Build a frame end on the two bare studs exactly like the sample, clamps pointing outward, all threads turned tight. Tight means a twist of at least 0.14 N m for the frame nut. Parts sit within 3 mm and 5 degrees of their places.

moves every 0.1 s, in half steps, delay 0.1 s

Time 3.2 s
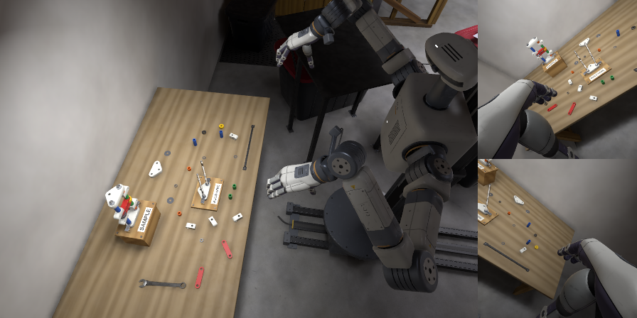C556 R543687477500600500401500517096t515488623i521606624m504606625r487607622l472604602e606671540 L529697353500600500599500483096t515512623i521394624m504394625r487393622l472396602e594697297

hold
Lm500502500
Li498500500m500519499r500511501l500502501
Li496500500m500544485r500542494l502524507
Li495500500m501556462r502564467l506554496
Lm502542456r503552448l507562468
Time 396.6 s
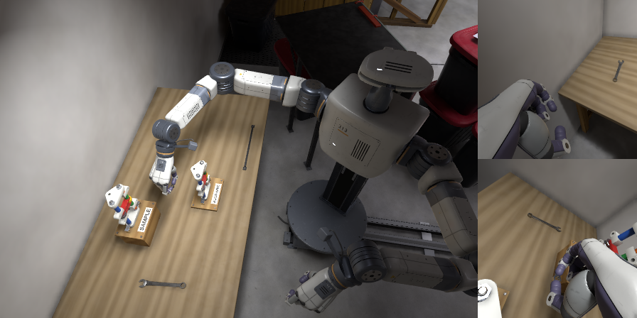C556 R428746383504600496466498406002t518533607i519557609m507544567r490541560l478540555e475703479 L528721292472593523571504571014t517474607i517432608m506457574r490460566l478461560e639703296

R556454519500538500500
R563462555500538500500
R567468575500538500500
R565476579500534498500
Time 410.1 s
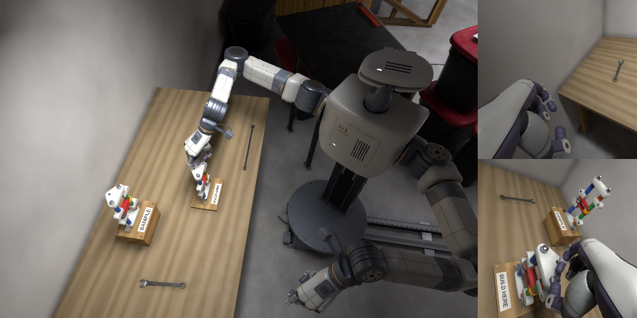C556 R453741407502600495421498439006t515532606i523561609m507544575r490540567l478540560e487706506 L528721292472593523571504571014t517474607i517432608m506457574r490460566l478461560e639703296

Rt495503500i503496500
Rt500505500i499494499
Rt504506499i496493498
Rt505505499
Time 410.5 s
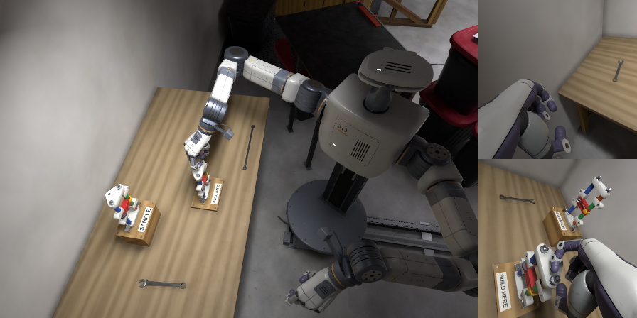C556 R453741407502600495421498439000t508536606i527555608m507544575r490540567l478540560e487706506 L528721292472593523571504571014t517474607i517432608m506457574r490460566l478461560e639703296

hold
Rt505503499i497497499
Rt505503498
Rt506503498i496497498
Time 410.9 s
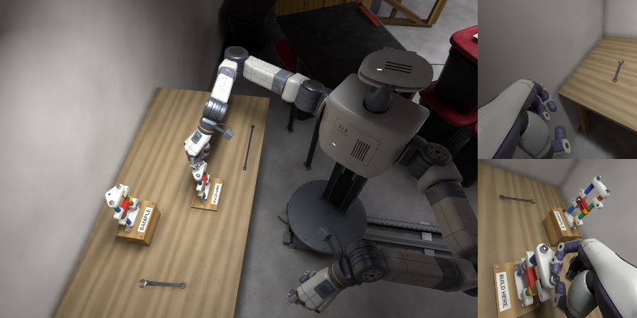C556 R453741407501600495421498439000t510536607i526555609m507544575r490540567l478540560e487706506 L528721293472593523571504571014t517474607i517432608m506457574r490460566l478461560e639703296

Rt506503498i496497498
Rt506503498i496497498
Rt506504498i497497498
Ri498497498
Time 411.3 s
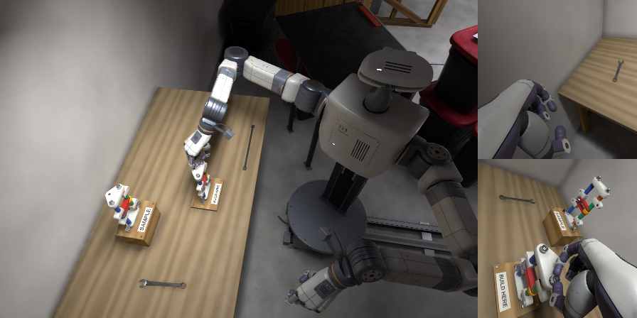C556 R453741407502600495421498439001t515534607i521557609m507544575r490540567l478540560e487706506 L528721293472593523571504571014t517474607i517432608m506457574r490460566l478461560e639703296

Rt503499499i498500499
Ri499503499
Rt502497499i499505499
R500502500t499498500i501504500
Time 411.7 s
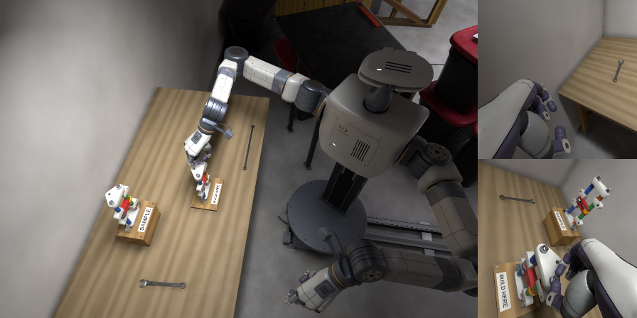C556 R453741407502600495421498439003t519533606i518558609m507544575r490540567l478540560e487706506 L528721292472593523571504571014t517474607i517432608m506457574r490460566l478461560e639703296

Rt495499500i505502500
Rt491501500i509498500
Rt489502501i509496500
Rt493503501i505496500
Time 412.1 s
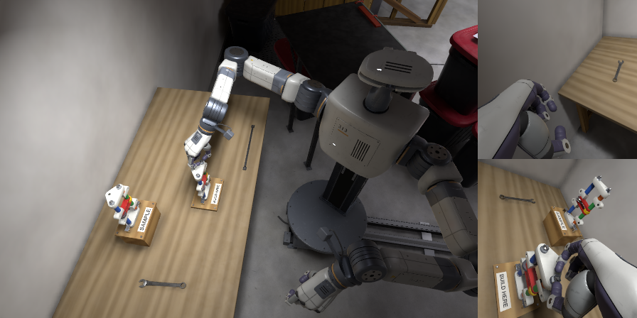C556 R453741407502600495421498439005t513532606i525561609m507544575r490540567l478540560e487706506 L528721292472593523571504571014t517474607i517432608m506457574r490460566l478461560e639703296

Rt498504500i500495499
Rt503506499i497494499
Rt504506499i496494499
Rt504504499
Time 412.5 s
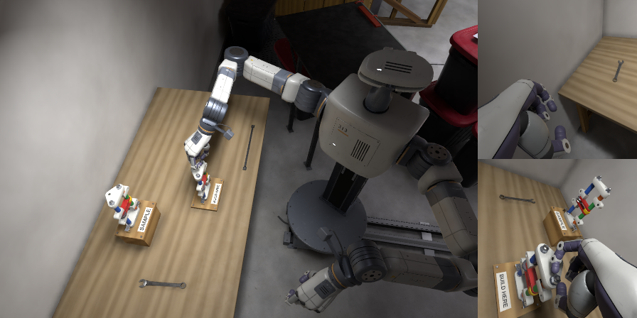C556 R453741407502600495421498439000t508536606i527555608m507544575r490540567l478540560e487706506 L528721293472593523571504571014t517474607i517432608m506457574r490460566l478461560e639703296

Rt505503499
Ri497497498
Rt506503498i496497498
Rt507503498i496497498
